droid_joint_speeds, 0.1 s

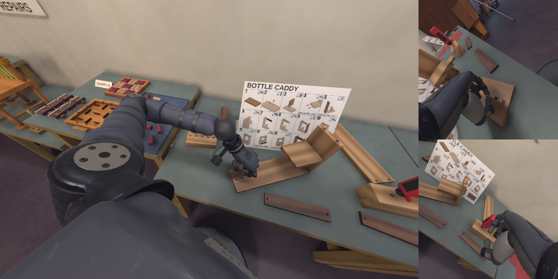R joints 71 79 -41 110 96 -83 2, 470 -362 314, 0 0 -100, 88 48 0, 7, tips 17 31 106, 18 63 108, 7 44 74, -10 40 66, -21 39 59. L joints 60 57 -80 125 74 -50 -11, 386 104 46, 0 0 -100, -24 97 0, 0, tips 18 -36 106, 19 -55 108, 7 -45 62, -10 -42 56, -22 -42 51. Torso joints 662. Base. Head 40 51. Camera 109 48 568, 48 41 -77, 64 -77 0

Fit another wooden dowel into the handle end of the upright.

[0.00, 0.00, 0.00, -0.01, 0.00, 0.00, -0.01, 0.92, 0.000, 0.000, 0.000, 0.000, 0.000, 0.000, 0.000, 0.000, 0.000, 0.000, 0.000, 0.000, 0.000, 0.000, 0.000, 0.00, -0.11, -0.03, -0.05, -0.04, -0.06, -0.03, 1.00, 0.000, 0.000, 0.000, 0.000, 0.000, 0.000, 0.000, 0.000, 0.000, 0.000, 0.000, 0.000, 0.000, 0.000, 0.000, 0.000, 0.000, 0.000, 0.00, 0.00, 0.00]
